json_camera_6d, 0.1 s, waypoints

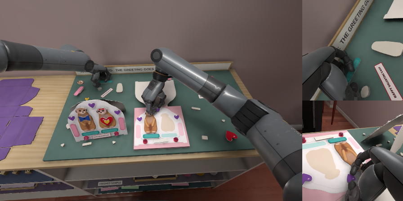R 24 40 652, 19 74 65, -79 50 -34, 5, tips 17 30 108, 25 59 109, 6 44 68, -13 42 60. L -254 -88 765, -6 72 69, -45 59 -67, 13, tips 18 -26 107, 26 -67 109, 6 -44 75, -13 -40 67. Base. Camera 555, 0 -63 -77
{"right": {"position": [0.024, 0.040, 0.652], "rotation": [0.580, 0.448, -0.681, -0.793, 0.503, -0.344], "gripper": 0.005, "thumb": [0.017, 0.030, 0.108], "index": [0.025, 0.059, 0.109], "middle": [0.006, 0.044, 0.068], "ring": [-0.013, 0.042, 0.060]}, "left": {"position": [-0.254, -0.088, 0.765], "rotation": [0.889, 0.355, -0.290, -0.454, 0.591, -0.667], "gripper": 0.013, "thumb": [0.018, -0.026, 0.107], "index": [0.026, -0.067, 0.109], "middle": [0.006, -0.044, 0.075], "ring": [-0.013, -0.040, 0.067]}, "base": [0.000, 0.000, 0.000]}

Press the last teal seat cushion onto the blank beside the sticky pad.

{"right": {"position": [0.024, 0.041, 0.652], "rotation": [0.579, 0.448, -0.682, -0.793, 0.504, -0.343], "gripper": 0.000, "thumb": [0.018, 0.033, 0.107], "index": [0.025, 0.056, 0.107], "middle": [0.006, 0.044, 0.068], "ring": [-0.013, 0.042, 0.060]}, "left": {"position": [-0.262, -0.083, 0.763], "rotation": [0.886, 0.360, -0.291, -0.458, 0.590, -0.665], "gripper": 0.013, "thumb": [0.018, -0.026, 0.107], "index": [0.026, -0.067, 0.109], "middle": [0.006, -0.044, 0.075], "ring": [-0.013, -0.040, 0.066]}, "base": [0.000, 0.000, 0.000]}
